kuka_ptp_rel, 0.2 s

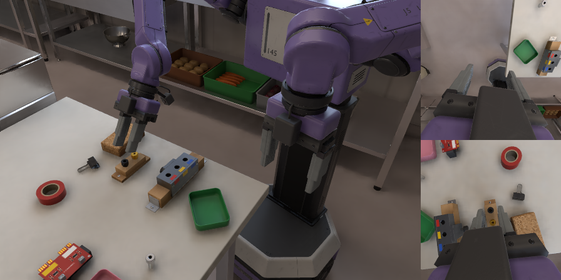R joints 131 26 38 105 -86 -42 81, 604 -128 80, 56 9 -82, 17 -98 1, 32. L joints 146 38 37 89 -21 -96 58, 539 275 219, 5 0 -100, 0 -100 0, 77. Torso joints 712. Camera 926 475 608, -56 -55 -62, -70 71 0

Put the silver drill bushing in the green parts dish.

R: PTP_REL {A1 6.30, A2 5.30, A3 -0.28, A4 4.76, A5 4.75, A6 -3.46, A7 -3.63}
L: PTP_REL {A1 -5.95, A2 -4.66, A3 1.99, A4 -4.80, A5 -3.64, A6 6.36, A7 -1.25}
L: GRIP(70.0)
